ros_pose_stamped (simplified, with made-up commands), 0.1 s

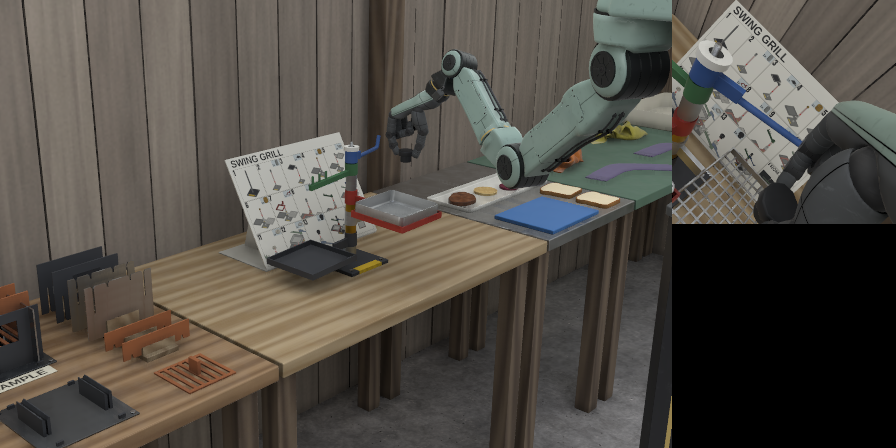R 739 -237 281, 3 0 -100, 98 17 3, 21, tips 20 27 149, 21 80 150, 8 54 76, -13 52 67. Base. Camera -570 1681 887, 59 -74 -33, -78 -63 0
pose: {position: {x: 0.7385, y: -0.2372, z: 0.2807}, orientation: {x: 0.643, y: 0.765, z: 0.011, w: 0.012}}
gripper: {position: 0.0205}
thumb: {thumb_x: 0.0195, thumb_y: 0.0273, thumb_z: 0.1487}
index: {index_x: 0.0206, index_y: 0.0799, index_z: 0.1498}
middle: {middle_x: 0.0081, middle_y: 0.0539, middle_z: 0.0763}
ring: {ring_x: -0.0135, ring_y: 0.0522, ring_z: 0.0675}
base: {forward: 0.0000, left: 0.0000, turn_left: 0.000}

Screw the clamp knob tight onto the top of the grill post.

pose: {position: {x: 0.7576, y: -0.2002, z: 0.3126}, orientation: {x: 0.643, y: 0.765, z: 0.012, w: 0.011}}
gripper: {position: 0.0053}
thumb: {thumb_x: 0.0206, thumb_y: 0.0404, thumb_z: 0.1463}
index: {index_x: 0.0225, index_y: 0.0677, index_z: 0.1467}
middle: {middle_x: 0.0081, middle_y: 0.0539, middle_z: 0.0762}
ring: {ring_x: -0.0135, ring_y: 0.0523, ring_z: 0.0675}
base: {forward: 0.0001, left: 0.0000, turn_left: 0.000}
